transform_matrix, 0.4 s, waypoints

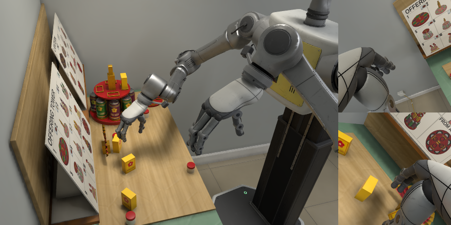R 607 -259 146, 4 -4 -100, 98 18 3, 67, tips 12 9 134, 26 93 136, 7 93 135, -11 44 71. L 572 239 515, 0 0 -100, -100 0 0, 104, tips 9 10 133, 25 -112 135, 7 -113 135, -11 -113 131. Base. Camera 907 649 948, -37 -72 -59, -90 43 4
right matrix: -0.181 0.983 0.040 0.607 0.982 0.183 -0.035 -0.259 -0.042 0.033 -0.999 0.146; gripper: 0.067; thumb: 0.012 0.009 0.134; index: 0.026 0.093 0.136; middle: 0.007 0.093 0.135; ring: -0.011 0.044 0.071
left matrix: 0.000 -1.000 -0.002 0.572 -1.000 0.000 0.001 0.239 -0.001 0.002 -1.000 0.515; gripper: 0.104; thumb: 0.009 0.010 0.133; index: 0.025 -0.112 0.135; middle: 0.007 -0.113 0.135; ring: -0.011 -0.113 0.131
base: 0.000 0.000 0.000

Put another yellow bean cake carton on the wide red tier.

right matrix: -0.247 0.969 0.000 0.647 0.969 0.247 -0.005 -0.199 -0.005 -0.001 -1.000 0.108; gripper: 0.068; index: 0.026 0.092 0.135
left matrix: 0.000 -1.000 -0.001 0.572 -1.000 0.000 0.000 0.240 0.000 0.001 -1.000 0.515
